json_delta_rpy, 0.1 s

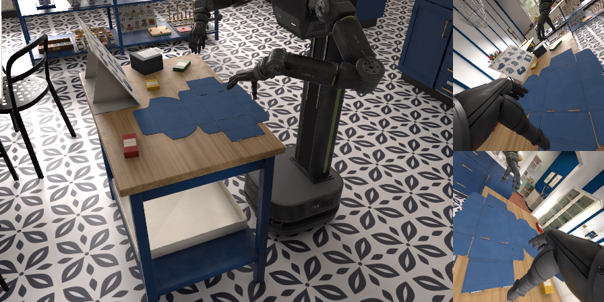R 421 -214 927, 12 17 -98, 56 80 20, 81, tips 13 -10 103, 18 89 104, 3 90 105, -11 90 102, -24 88 86. L 419 217 927, 12 -18 -98, -56 80 -21, 81, tips 13 10 103, 18 -89 104, 3 -90 105, -11 -90 102, -24 -88 86. Base. Camera 1029 1442 1651, -33 -74 -59, -91 40 0

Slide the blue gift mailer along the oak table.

{"right": {"position": {"x": -0.2, "y": 0.4, "z": 0.2}}, "left": {"position": {"x": -0.2, "y": 0.4, "z": 0.0}}, "base": {"forward": 0.5, "left": 22.2, "turn_left": 0.0}}
